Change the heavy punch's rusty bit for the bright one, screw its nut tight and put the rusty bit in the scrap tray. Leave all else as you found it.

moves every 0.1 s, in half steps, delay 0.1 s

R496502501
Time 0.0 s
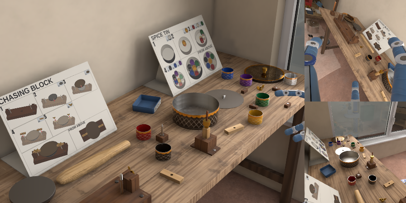C529 R595657506405533499497496600142t500418647i571541647m429541647e632579452

B502501498
R493504503 B508499498
B515496499
B523493500
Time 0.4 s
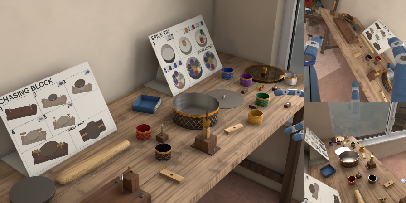C529 R594657508405532499498495600142t500418647i571541647m429541647e632579454

B529489501
B535486502
B540484502
B545483502
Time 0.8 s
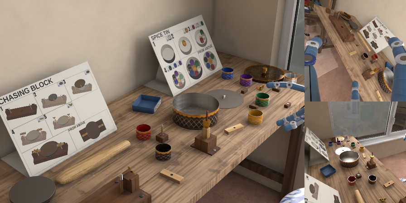C529 R591657525405532499497496600142t500418647i571541647m429541647e628579471

B547483501
B549483501
B549483501
B549483501
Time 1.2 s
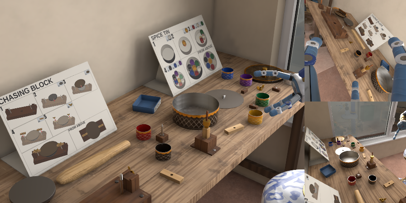C529 R584658546406533499497496600142t500418647i571541647m429541647e624580493

B544484501
B541484501
B537487501
B532489500
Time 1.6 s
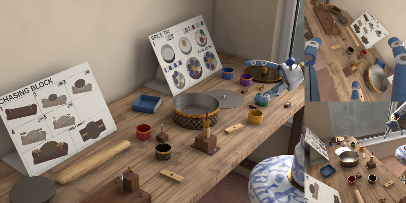C529 R581657565406533498497496600142t500418647i571541647m429541647e620580512

B524491500
B517494500
B510497500
hold
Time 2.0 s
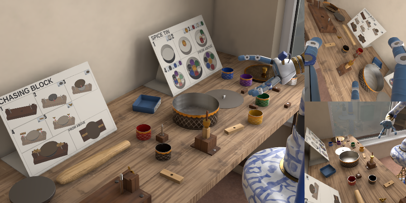C529 R580657573406533498497496600142t500418647i571541647m429541647e619580520

hold
hold
hold
hold
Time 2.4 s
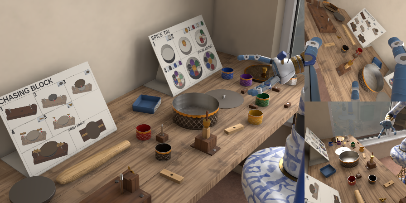C529 R580657573405533498497496600142t500418647i571541647m429541647e619580520

hold
hold
R498502498496500499500
R497506495490500496500
R495512493483500491500
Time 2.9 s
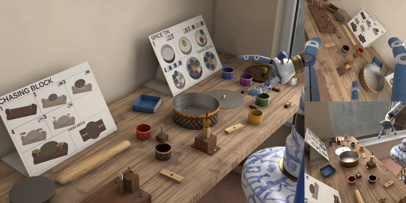C529 R580658572406533498497498600142t500418647i571541647m429541647e619580520

R493518491476500488500
R492522488468500484500
R490524486465500480500
R491528482460502475500
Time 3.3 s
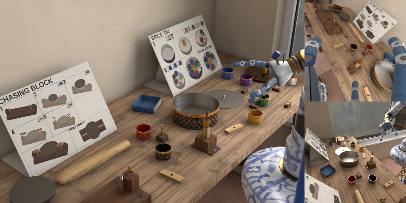C529 R578663569410543489498521598142t500418647i571541647m429541647e618580520

R493532483456506470500
R495534483455510466500
R497536483454512462500
R496538485457516456500
